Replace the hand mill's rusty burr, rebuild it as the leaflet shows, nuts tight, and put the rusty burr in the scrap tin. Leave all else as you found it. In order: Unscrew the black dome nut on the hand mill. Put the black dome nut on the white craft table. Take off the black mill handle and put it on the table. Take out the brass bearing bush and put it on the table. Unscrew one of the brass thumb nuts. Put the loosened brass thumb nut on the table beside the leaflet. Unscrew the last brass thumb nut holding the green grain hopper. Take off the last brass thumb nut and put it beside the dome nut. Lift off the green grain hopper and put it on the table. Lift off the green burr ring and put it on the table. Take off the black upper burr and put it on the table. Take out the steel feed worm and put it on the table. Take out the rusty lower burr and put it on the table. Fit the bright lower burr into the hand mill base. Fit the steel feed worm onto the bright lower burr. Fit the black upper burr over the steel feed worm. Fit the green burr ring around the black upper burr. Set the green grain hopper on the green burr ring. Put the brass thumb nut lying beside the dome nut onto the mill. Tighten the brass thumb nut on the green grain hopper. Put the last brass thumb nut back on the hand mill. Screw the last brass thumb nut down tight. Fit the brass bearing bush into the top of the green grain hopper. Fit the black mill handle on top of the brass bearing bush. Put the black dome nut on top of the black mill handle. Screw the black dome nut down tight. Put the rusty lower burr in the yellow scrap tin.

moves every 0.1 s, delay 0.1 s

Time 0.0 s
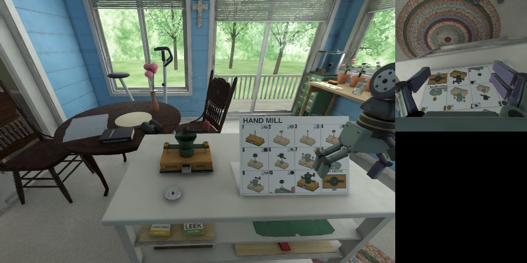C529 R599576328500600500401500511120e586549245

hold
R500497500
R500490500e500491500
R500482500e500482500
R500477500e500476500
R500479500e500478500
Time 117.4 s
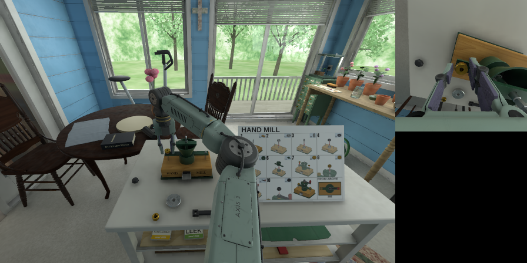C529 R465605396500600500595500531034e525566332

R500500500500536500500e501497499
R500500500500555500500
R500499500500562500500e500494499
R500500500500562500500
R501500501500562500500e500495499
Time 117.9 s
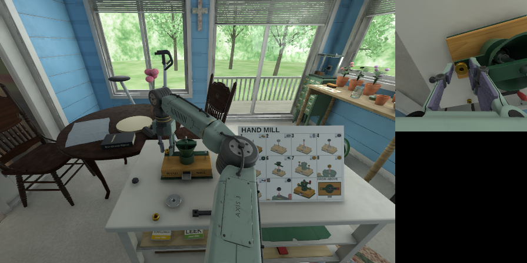C529 R465605396500600500595500468034e525565332

R501500501500560500500
R500500500500562500500e500495499
R500500500500563500500
R501500500500562500500e500495499
R501500500500562501500
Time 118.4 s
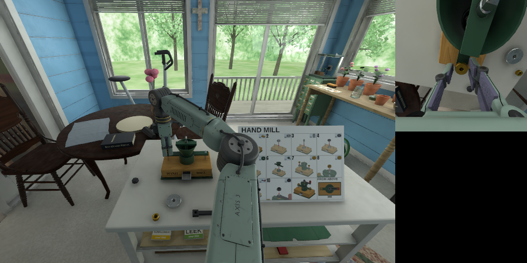C529 R465605396500600500516500401034e525563331

R500500500500562500500e500493498
R500500500500561500500
R500500500500561500500
R500500499500562501500e501495499
R500500499500561500500
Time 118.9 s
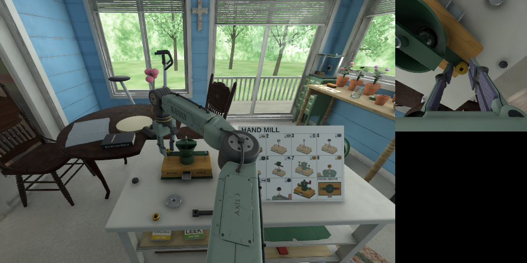C529 R465605396500600500419500441034e526561331

R500499499500562500500e500492498
R500500500500562500500
R500500500500561500500e500492497
R499500500500562500500
R499500499500561501500
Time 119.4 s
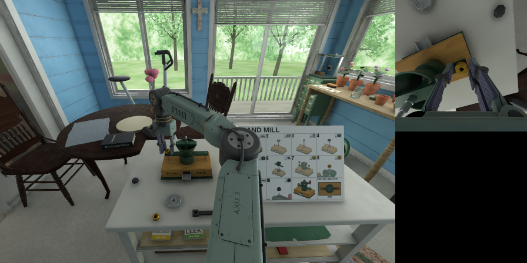C529 R465605396500600500411500545034e525557330

R500500500500562501500e500493498
R501500500500562500500
R500499500500562500500
R499500500500548500500e499494498
R500500500500526500500
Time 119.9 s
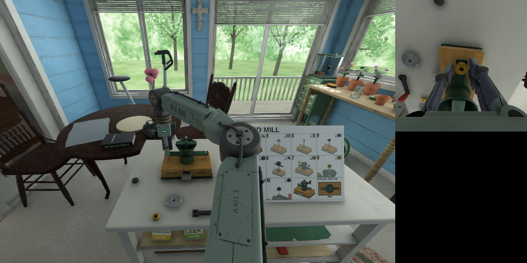C529 R465605396500600500497500600034e525554329

R500500500500508500500
hold
R500500500
hold
R500500500500499500466
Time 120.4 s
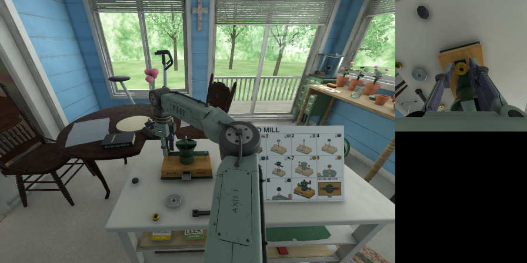C529 R465605396500600500521500598034e525553329

hold
hold
hold
hold
hold
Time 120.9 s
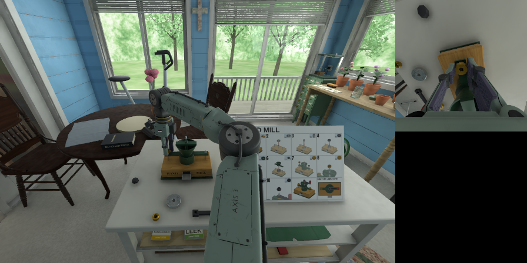C529 R465605396500600500520500598024e525553329

hold
hold
R500500500500487500500
R500499500500464500500e501504501
R500499500500446500500
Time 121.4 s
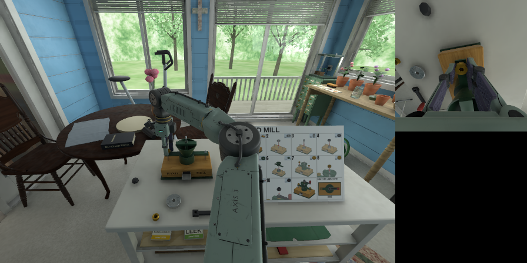C529 R465605396500600500508500600023e525554329

R500499500500440500500e501505501
R500499500500439500500
R500499500500437500500
R500499500500439500500e500506502
R500499500500439500500
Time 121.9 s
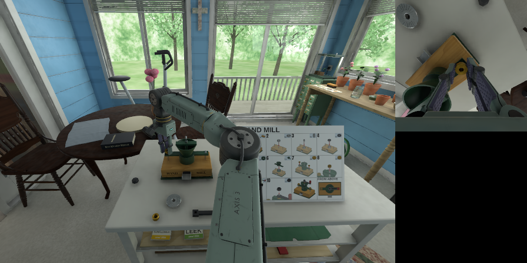C529 R465605396500600500416500555023e525557330

R500499500500439500500e500504501
R500499501500438500500
R500499501500438500500e500504501
R500499501500438500500
R500499501500438500500e499503501
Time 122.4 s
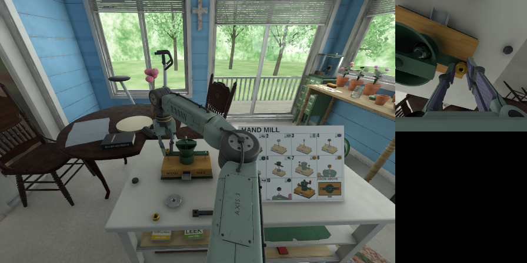C529 R465605396500600500412500452023e525560331

R500499501500438500500
R500499500500437500500e499502501
R500499500500438500500
R500499500500439500500
R500499500500438500500e500505501
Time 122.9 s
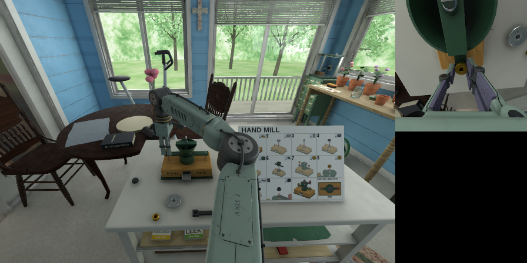C529 R465605396500600500492500400023e525562331

R499499500500437500500
R500499500500438500500e500501500
R500499500500439500500
R500499500500438500500e500501500
R500499500500439500500
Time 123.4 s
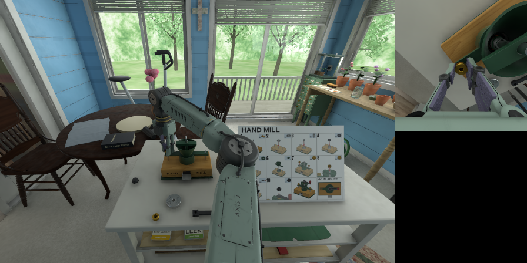C529 R465605396500600500590500456023e525564332

R500499500500438500500e500501500
R500499500500452500500
R500499500500474500500
hold
hold
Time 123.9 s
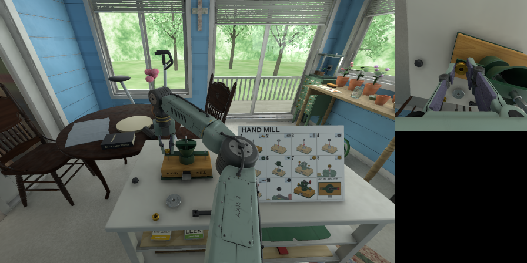C529 R465605396500600500595500531023e525565332

hold
R499499500500500500510
hold
hold
hold
hold
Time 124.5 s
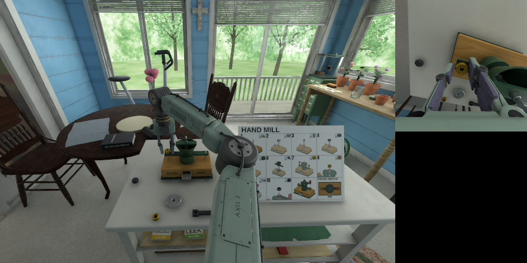C529 R464605396500600500595500531032e525565332

hold
R501501500500513500500
R501500501500536500500e501498499
R500500501500554500500
R500500500500561500500e500495499
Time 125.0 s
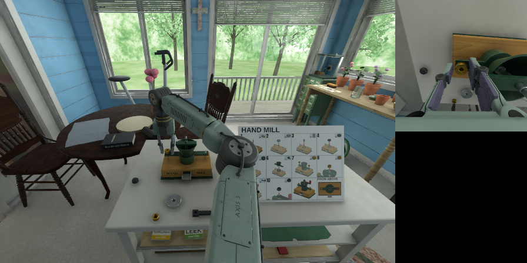C529 R465605396500600500600500499034e525565332

R500501500500561500500
R501500501500562500500e500495499
R500499500500561501500
R500500500500562500500e500495499
R500500500500562500500
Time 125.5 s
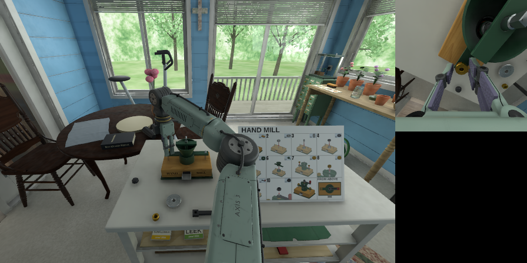C529 R465605396500600500556500417034e525564332

R500500500500561500500
R500500500500561500500e501495498
R501500500500562500500
R500499500500561500500
R500500500500562500500e501496498
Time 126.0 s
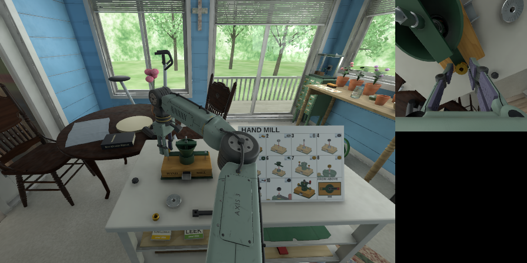C529 R465605396500600500442500418034e525561331

R500500500500562500500
R501499499500562500500e500491498
R500500499500561500500
R500500500500561500500e500494498
R499500500500561501500
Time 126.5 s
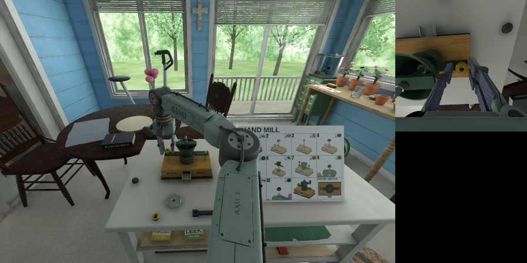C529 R465605396500600500401500513034e525559330

R500500500500563500500e500492497
R500500499500562500500
R500500499500561500500e500492497
R500500500500562501500
R500500500500562500500e499493498
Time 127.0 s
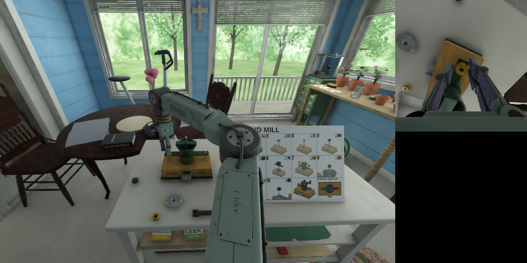C529 R465605395500600500466500594034e525555329

R499500500500548500500
R499499500500525500500
R500500500
hold
hold
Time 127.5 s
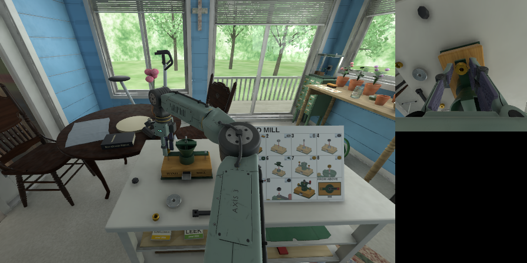C529 R465605396500600500521500598034e525554329

R500500500500500500466
hold
hold
hold
hold
hold
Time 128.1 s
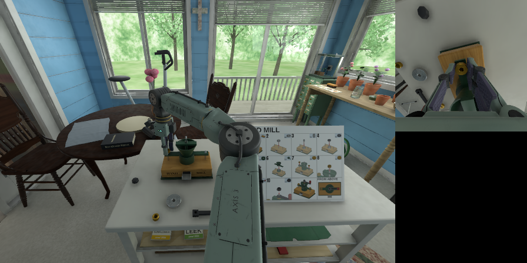C529 R465605396500600500521500598024e525554329

hold
hold
R500500500500487500500
R500500500500463500500e501502500
R501499500500446500500
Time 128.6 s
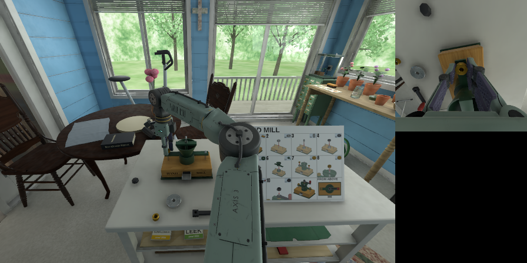C529 R465605396500600500508500600023e525554329

R501499500500440500500e501505501
R501499500500439500500
R500499500500439500500e500506502
R500499501500438500500
R500499501500439500500e500504501
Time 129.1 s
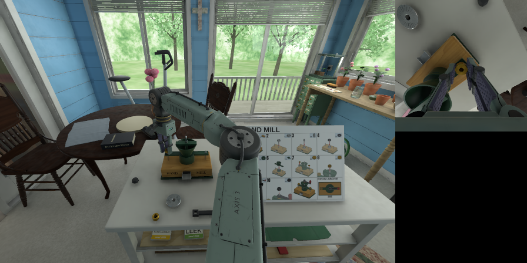C529 R465605395500600500417500556023e525557330

R500498501500438500500
R500498501500439500500
R500498501500439500500e499505502
R500498501500439500500
R499498501500439500500e499502500
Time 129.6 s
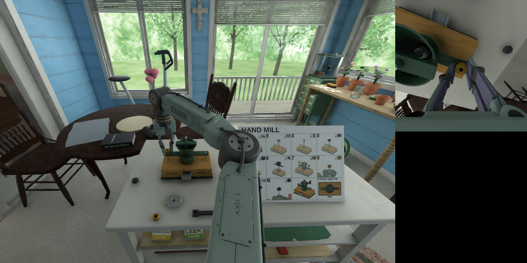C529 R465605396500600500412500453023e525560331

R499498501500438500500
R499497501500440500500e499503500
R499497501500439500500
R499497501500438500500e499502500
R499497500500438500500
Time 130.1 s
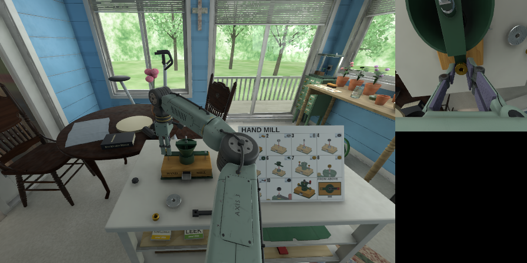C529 R465605396500600500501500400023e525562331

R499497500500439500500e499501500
R499497500500439500500
R499496500500439500500e499500500
R499496500500438500500e499499500
R499496499500438500500e500501500
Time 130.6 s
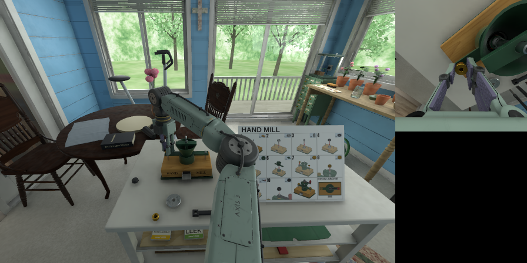C529 R465604396500600500589500454023e525564331

R499496499500439500500e499502501
R499496499500452500500e499499500
R500499500500474500500e499499500
hold
R501501500
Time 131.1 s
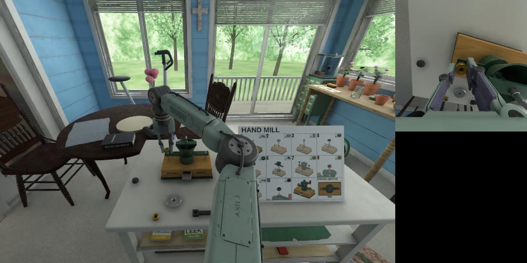C529 R464603396500600500596500529023e525564332

hold
hold
R498492498
R494486493499502500500
R485492482500503500500
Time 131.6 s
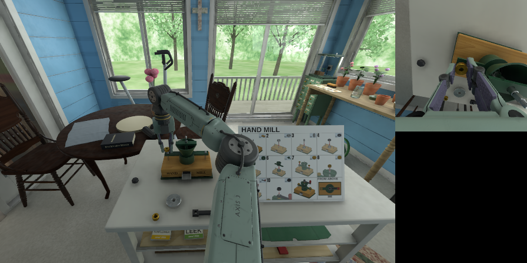C529 R464601395500600500596500529023e525564332

R475505470500505500500e505492497
R468518462500506500500e506494497
R466524459500507500500e502501500
R465530458499507500500e498511503
R466533460499507501500e496514504
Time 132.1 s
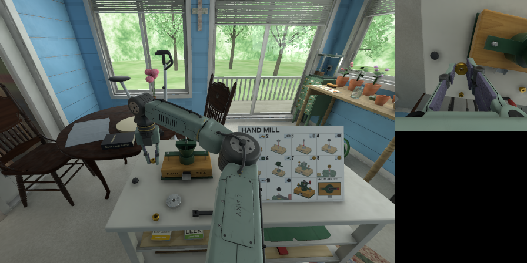C529 R450608378501600501598499519023e526562331

R467536461499507501500e492514505
R470538464500507500500e491515505
R477537472500506500500e491516505
R485532482499504501500e496514503
R494523492499502501500e498511502
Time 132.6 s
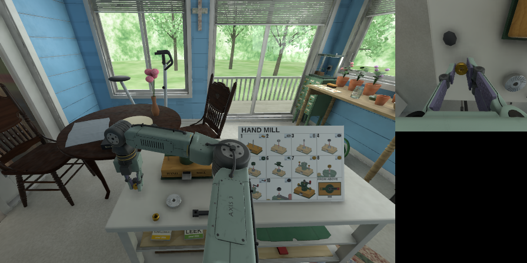C529 R436626361501600501600499508023e522569333

R498515498
R500507500
hold
hold
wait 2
R500502500500500500514
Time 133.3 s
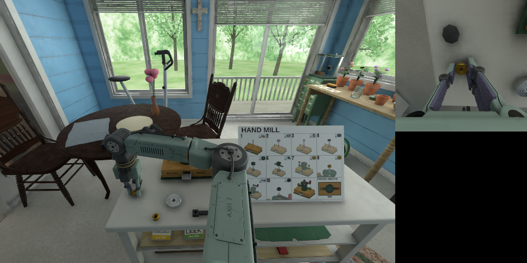C529 R435631360500600500600500507023e522573334

hold
hold
hold
hold
hold
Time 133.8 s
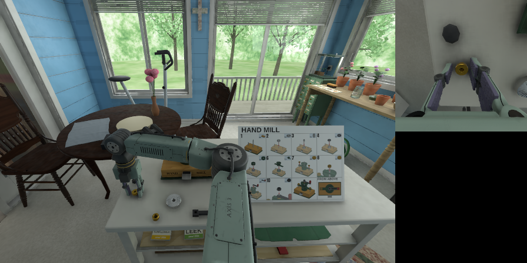C529 R435632360500600500600500507037e522573334

R501493501
R501480501
R506465505501502500500
R516456511500504500500e509477494
R527453519500508500500e514475492
R535454524500513500500e516477491
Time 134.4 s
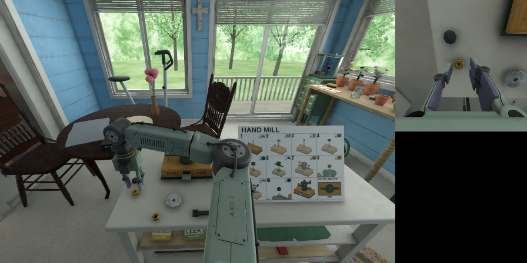C529 R438620362500600501600500504038e523567333

R539460527500519500500e517480490
R542462529500525500500e517480489
R543464530500531500500e514480489
R544465531499537500500e511482490
R545469531499542499500e507482491
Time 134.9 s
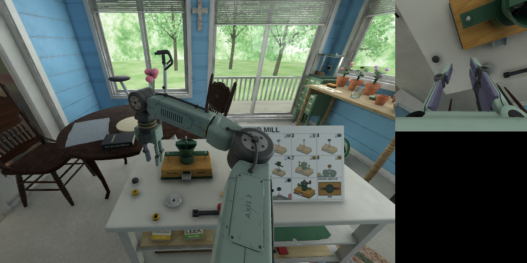C529 R458598376500600501594501467038e532556327

R546471532500548499500e505482491
R546475532501552499500e502484492
R542481530501552500500e499488496
R535490525500546500500e499493497
R524501517500535500500e500498500
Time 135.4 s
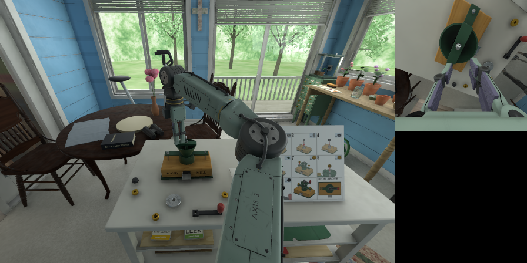C529 R480584392500600500538500407037e534548323

R512506509501521499500
R505504504501510499500
hold
hold
hold
